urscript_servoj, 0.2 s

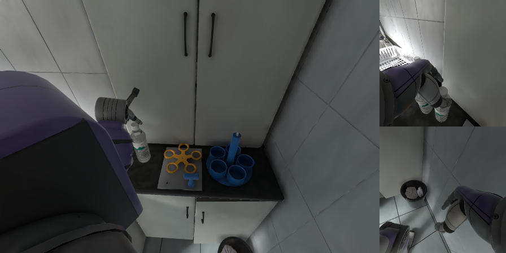R joints -22 27 -25 76 -19 -15 74, 116 -227 605, -14 24 -96, 95 -24 -20, 25, tips 15 19 125, 15 75 126, 7 44 74, -10 40 66. L joints 7 16 46 127 -2 -92 66, 301 550 1062, 56 8 -83, 13 -99 0, 31, tips 15 -15 124, 15 -79 125, 6 -43 74, -10 -40 66. Torso joints 541. Base. Head 40 40. Camera 66 54 1446, 59 49 -64, 64 -77 0
servoj([-0.3773, 0.4689, -0.4448, 1.3210, -0.3367, -0.2672, 1.2966]) # right
rq_move(188) # right
set_thumb([0.015, 0.019, 0.125]) # right
set_index([0.015, 0.075, 0.126]) # right
set_middle([0.007, 0.044, 0.074]) # right
set_ring([-0.010, 0.040, 0.066]) # right
servoj([0.1163, 0.2878, 0.8052, 2.2160, -0.0436, -1.6031, 1.1517]) # left
rq_move(173) # left
set_thumb([0.015, -0.015, 0.124]) # left
set_index([0.015, -0.079, 0.125]) # left
set_middle([0.006, -0.043, 0.074]) # left
set_ring([-0.010, -0.040, 0.066]) # left
set_torso([0.541])
set_base([0.000, 0.000, 0.0000])
set_head([0.6976, 0.6995])

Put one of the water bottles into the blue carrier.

set_ring([-0.010, 0.040, 0.065]) # right
servoj([0.0922, 0.2641, 0.8185, 2.1619, -0.0423, -1.5132, 1.1496]) # left
rq_move(187) # left
set_thumb([0.015, -0.019, 0.124]) # left
set_index([0.015, -0.074, 0.125]) # left
set_ring([-0.009, -0.040, 0.066]) # left
